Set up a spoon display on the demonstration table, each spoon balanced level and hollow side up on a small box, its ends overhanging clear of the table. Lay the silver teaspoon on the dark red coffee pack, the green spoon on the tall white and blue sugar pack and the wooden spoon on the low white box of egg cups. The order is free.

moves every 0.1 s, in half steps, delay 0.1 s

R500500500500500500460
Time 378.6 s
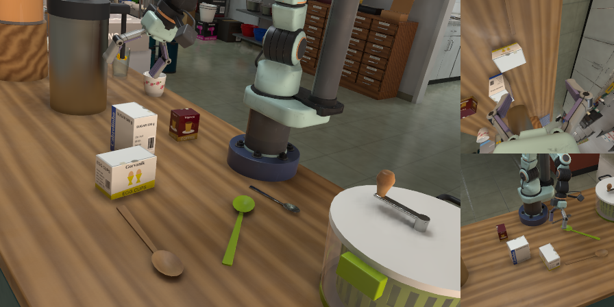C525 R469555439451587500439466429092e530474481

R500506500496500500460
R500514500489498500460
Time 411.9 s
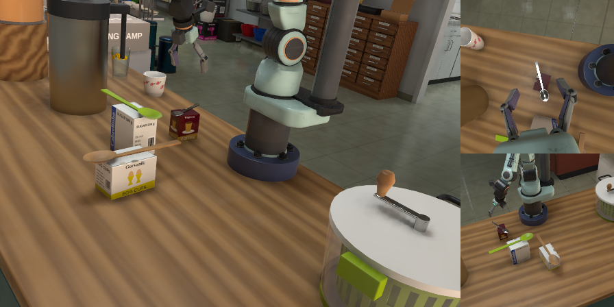C525 R488569520518590540591500459073e523474491

hold
R500500500
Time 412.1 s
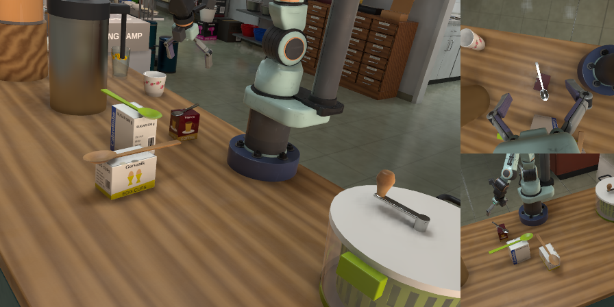C525 R488568520518590540591500459092e524474491

hold
hold
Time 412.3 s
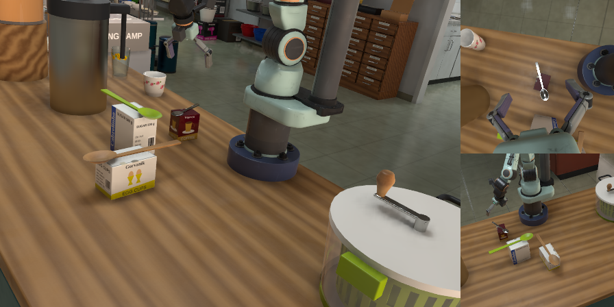C525 R488568520518590540591500459092e524474491

hold
hold
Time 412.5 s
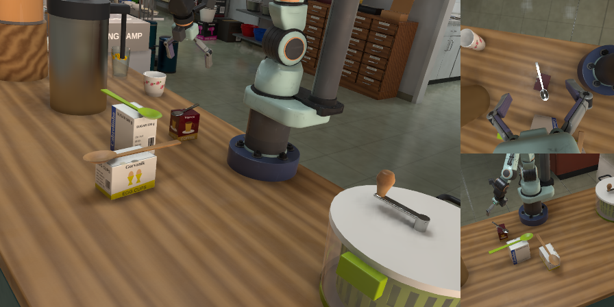C525 R488568520518590540591500459092e524474491

hold
hold
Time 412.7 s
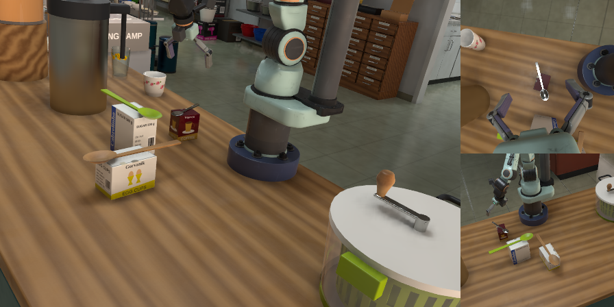C525 R488568520518590540591500459092e524474491

hold
hold
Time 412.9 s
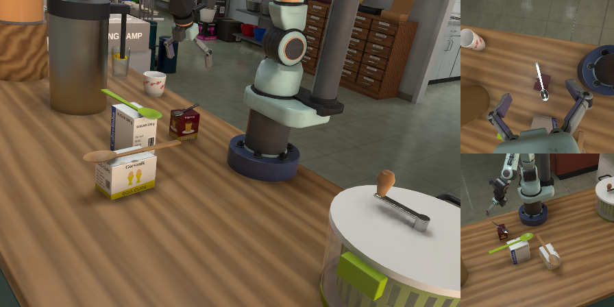C525 R488568520518590540591500459092e524474491

done
